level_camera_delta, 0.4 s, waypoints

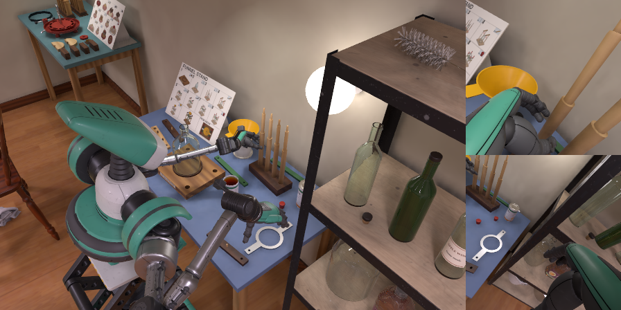R 89 922 726, 0 100 0, 79 0 61, 96, tips 15 -12 123, 21 106 124, 4 106 125, -13 107 122, -28 104 102. L 126 1158 1397, 84 53 11, 13 0 -99, 32, tips 15 -23 125, 24 -71 126, 6 -70 126, -10 -40 66, -21 -39 60. Base. Camera 2045, 0 66 75, 100 -1 0

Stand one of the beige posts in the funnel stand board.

R500500500t500500500i500500500r500500500 L507505501500500500470t501481496i499513498m500511497r500500497l500500498 B500500500
